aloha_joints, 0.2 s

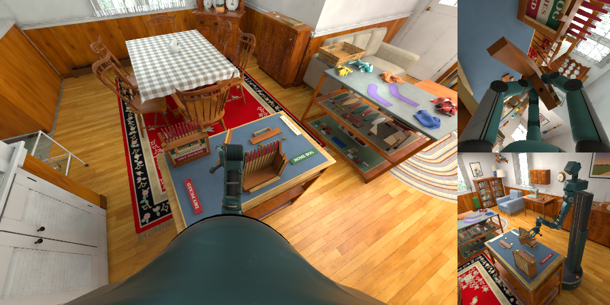R joints 2 14 114 5 -109 -7, 581 16 1100, 84 14 -52, 52 5 85, 9, tips 0 -8 149, 20 12 154, -7 4 150. Torso joints 840. Base. Camera 104 1 1726, 59 1 -81, 1 -100 0
[0.036, 0.236, 1.985, 0.091, -1.908, -0.128, 0.06, 0.000, -0.008, 0.149, 0.020, 0.012, 0.154, -0.007, 0.004, 0.150, 0.840, 0.000, 0.000, 0.000]

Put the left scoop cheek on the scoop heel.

[0.069, 0.217, 2.037, 0.193, -1.902, 0.032, 0.00, 0.000, -0.001, 0.145, -0.003, -0.002, 0.141, 0.007, -0.003, 0.141, 0.840, 0.000, 0.000, 0.000]
